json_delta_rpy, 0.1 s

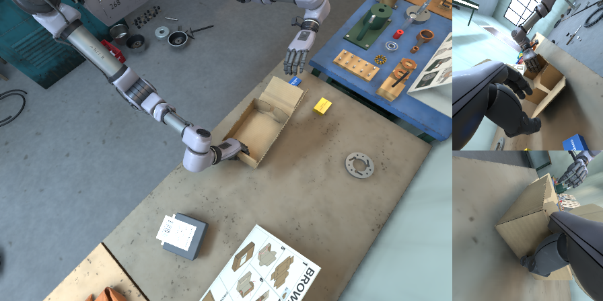R 602 -73 18, 45 19 -87, -18 98 12, 3, tips 13 41 123, 22 59 124, 5 60 125, -12 61 122, -31 63 109. L 530 324 124, 33 -35 -88, -4 92 -38, 44, tips 15 -18 124, 23 -76 125, 5 -78 125, -14 -79 122, -35 -79 109. Base. Camera 783 -271 802, -28 22 -93, 71 70 -5

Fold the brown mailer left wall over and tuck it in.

{"right": {"grip": 0.00}, "left": {"position": {"x": -0.8, "y": 4.9, "z": -1.6}, "rotation": {"roll": -0.2, "pitch": -0.2, "yaw": -0.2}, "grip": 0.50}}
